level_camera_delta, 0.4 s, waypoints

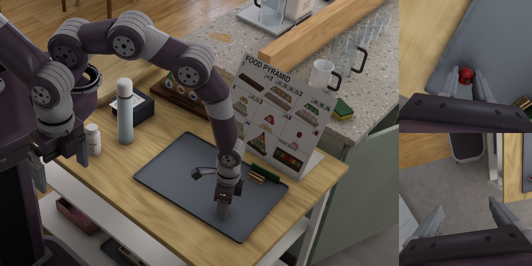R -218 852 819, 0 100 0, 67 0 74, 94. L 158 1253 1094, 0 100 0, 23 0 97, 31. Base. Camera 1284, 5 66 75, 100 -7 0

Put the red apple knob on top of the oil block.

R500500501500500500500 L477411620500488500494 B500500500
